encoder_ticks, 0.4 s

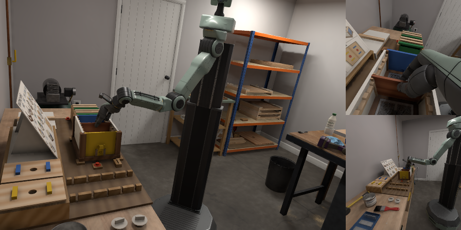R joints 33 29 76 -42 -94 112, 528 -474 168, 26 -34 -90, -80 -59 -1, 0, tips 20 47 148, 22 66 150, 8 54 76, -14 52 67. Torso joints 826. Base. Camera 1653 257 679, -92 -25 -29, -31 94 15
2425,2374,2909,1565,978,3323,0,20,47,148,22,66,150,8,54,76,-14,52,67,826,0,0,2048

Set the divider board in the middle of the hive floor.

2425,2373,2903,1566,984,3327,0,20,46,148,22,67,150,8,53,77,-14,52,67,826,0,0,2048
